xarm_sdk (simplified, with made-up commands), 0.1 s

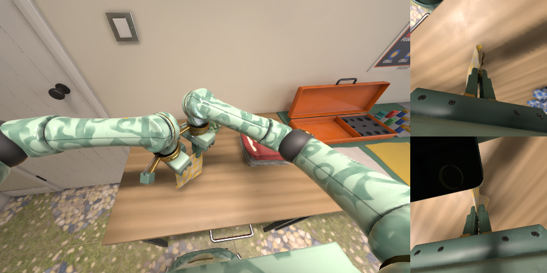R 451 -21 924, -8 8 -99, 73 69 0, 4. L 392 47 928, 9 -7 -99, 73 68 1, 6. Base. Head -8 48. Camera 153 -11 1349, 66 -9 -74, -14 -99 0
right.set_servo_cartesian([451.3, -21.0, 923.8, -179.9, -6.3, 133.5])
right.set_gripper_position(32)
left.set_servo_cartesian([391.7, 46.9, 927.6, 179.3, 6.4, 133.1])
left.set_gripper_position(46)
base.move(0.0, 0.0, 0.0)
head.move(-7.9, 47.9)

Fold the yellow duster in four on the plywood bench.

right.set_servo_cartesian([446.3, -30.8, 923.6, -179.5, -6.0, 124.4])
right.set_gripper_position(0)
left.set_servo_cartesian([394.2, 49.0, 927.2, 179.5, 6.2, 124.7])
left.set_gripper_position(0)
